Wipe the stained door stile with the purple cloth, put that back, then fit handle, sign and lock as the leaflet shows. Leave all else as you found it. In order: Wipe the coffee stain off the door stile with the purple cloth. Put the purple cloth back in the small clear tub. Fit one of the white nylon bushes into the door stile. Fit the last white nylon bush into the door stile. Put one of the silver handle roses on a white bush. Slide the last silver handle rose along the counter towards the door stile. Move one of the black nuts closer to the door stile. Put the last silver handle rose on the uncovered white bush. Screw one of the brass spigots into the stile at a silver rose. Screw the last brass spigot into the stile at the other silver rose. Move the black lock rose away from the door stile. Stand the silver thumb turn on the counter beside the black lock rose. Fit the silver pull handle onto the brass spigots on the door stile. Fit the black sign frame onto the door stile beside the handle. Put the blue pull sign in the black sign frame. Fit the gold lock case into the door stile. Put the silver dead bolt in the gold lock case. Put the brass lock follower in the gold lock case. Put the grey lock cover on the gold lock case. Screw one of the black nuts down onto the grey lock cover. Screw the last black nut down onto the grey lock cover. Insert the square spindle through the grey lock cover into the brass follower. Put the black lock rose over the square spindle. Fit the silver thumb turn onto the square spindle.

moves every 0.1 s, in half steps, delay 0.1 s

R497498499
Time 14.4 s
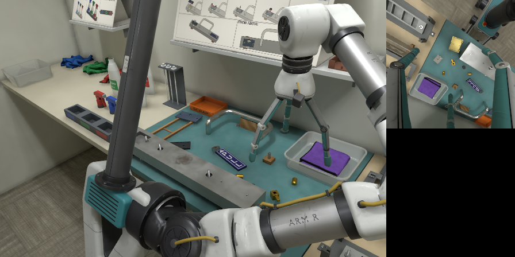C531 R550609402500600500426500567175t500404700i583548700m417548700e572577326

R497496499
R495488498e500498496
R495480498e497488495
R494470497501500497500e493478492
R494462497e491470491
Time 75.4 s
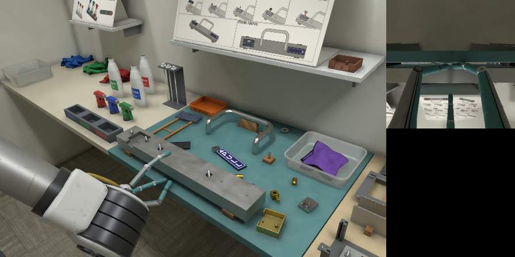C531 R468661440567523570445452568066t500489700i510506699m417548699e459588333

R527498529
R527498529i501499501
R525498530i501498501
R524498528i502497501
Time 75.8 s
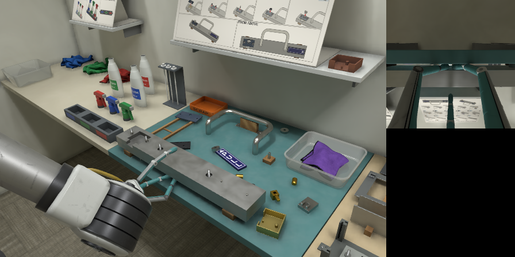C531 R472661445567523570445451568065t500489700i509506700m417548699e460588336

R524498528i503497501
R527498529i504498501
R527498529i505499500e506494519
R525500530i505500500e505494522
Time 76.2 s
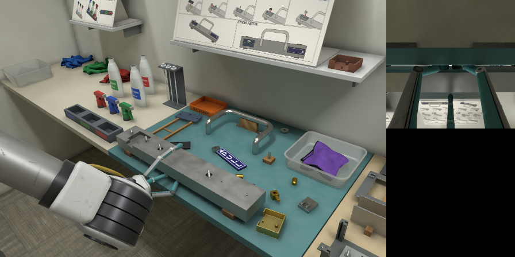C531 R477661450567523570446451568065t500489700i509505700m417548699e461587338

R524500528i505501499e504494520
R524500528i506501500e503496519
R522500527
R516500525i505499502
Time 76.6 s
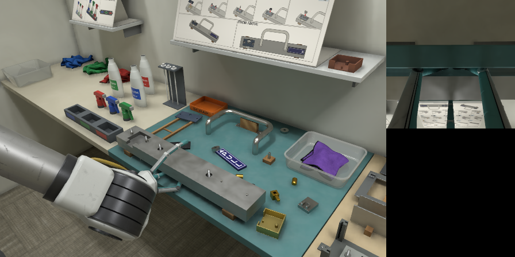C531 R480661454567523570445451568066t500489700i510507699m417548699e461586341

R511500524502500499500i505497502
R506500524i504495503
R504498520i504494502
R501498515i503493502
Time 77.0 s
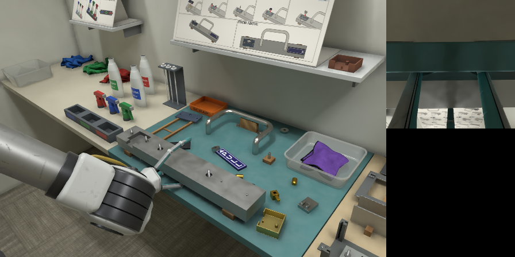C531 R483661458567523571446451568066t500489700i510505701m417548699e461587343

Ri504495500
R500500504i504499499
Ri505502498
R499500503499502498500i506505498
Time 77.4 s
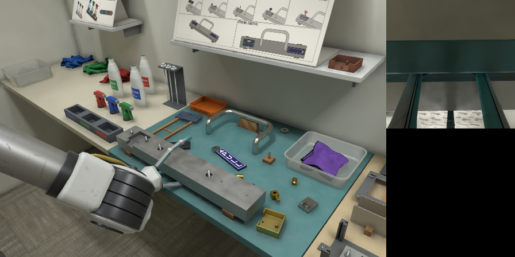C531 R483661459567523571445451568064t500489700i508502699m417548699e461587344

Ri508507499
Ri510508501
Ri510507504
R491498491i506501504
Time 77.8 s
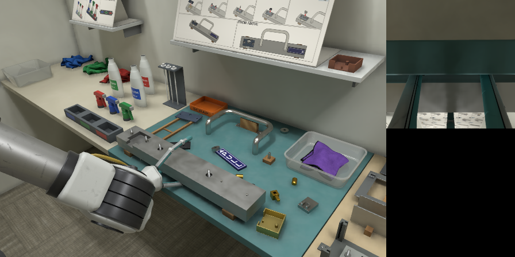C531 R483661459568523570446451568067t500489700i510509697m417548699e461587345

R488500477i501495503
R477500462i497489502
R469500451i496486501e503498469
R458498448i497487499e501500468
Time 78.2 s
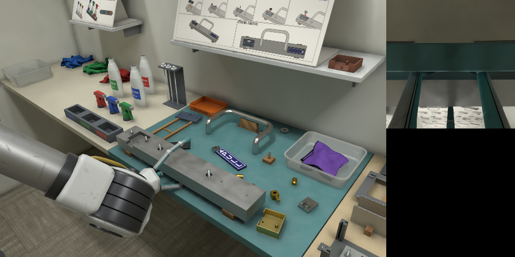C531 R481661455568523570446451568063t500489700i507502701m417548699e461587342

R451500447i500493498e499502469
R449500448i504501497e494504469
R447498449i507507498e493506470
R447500449i506510498e493506470
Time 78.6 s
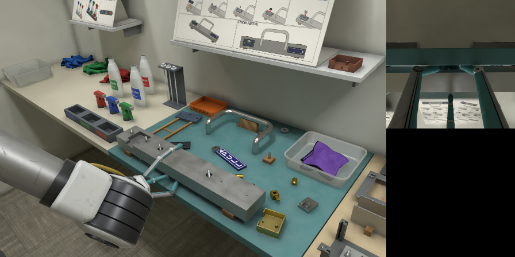C531 R473661446568523570446451568063t500489700i506501698m417548699e460588337

R449500448i508513500e493506470
R447490456i509510502e495504473
R444476472498500501500i508505504
R439464497496500502500i500496503
